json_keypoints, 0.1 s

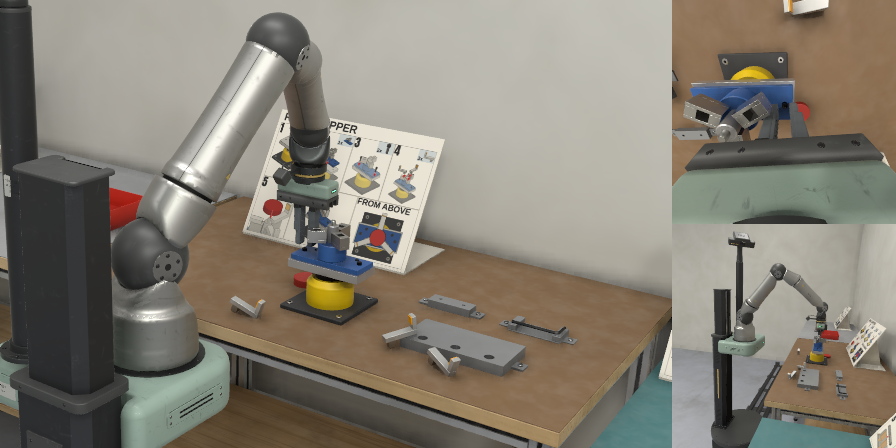R 551 63 975, 0 0 -100, -8 100 0, 15. Base. Camera -1106 -1050 1691, 80 50 -32, 55 -84 4
{"arm": {"points": [550.6, 62.2, 1095.4, 552.0, 44.9, 975.4, 549.1, 80.2, 975.5]}, "base": [0.0, 0.0, 0.000]}

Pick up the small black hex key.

{"arm": {"points": [550.6, 59.5, 1134.4, 552.1, 42.2, 1014.4, 548.9, 77.5, 1014.5]}, "base": [0.0, 0.1, 0.000]}
